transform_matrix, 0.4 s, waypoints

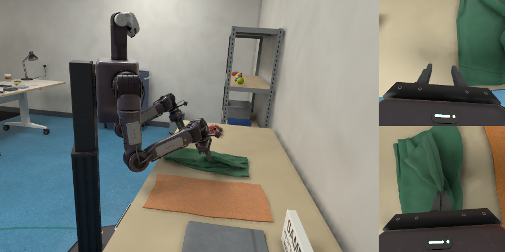R 500 -107 860, 41 7 -91, -50 -81 -29, 3. L 448 234 910, 41 -26 -87, -53 -85 0, 48. Base. Camera -11 -1261 1417, 30 91 -29, 95 -30 6
right matrix: 0.761 -0.501 0.412 0.500 -0.576 -0.815 0.072 -0.107 0.300 -0.292 -0.908 0.860; gripper: 0.003
left matrix: 0.740 -0.532 0.412 0.448 -0.465 -0.847 -0.257 0.234 0.485 -0.001 -0.874 0.910; gripper: 0.048
base: 0.000 0.000 0.000

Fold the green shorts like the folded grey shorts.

right matrix: 0.760 -0.431 0.486 0.489 -0.579 -0.789 0.206 -0.127 0.295 -0.438 -0.849 0.850; gripper: 0.000
left matrix: 0.740 -0.531 0.412 0.448 -0.465 -0.847 -0.257 0.235 0.485 -0.001 -0.874 0.910
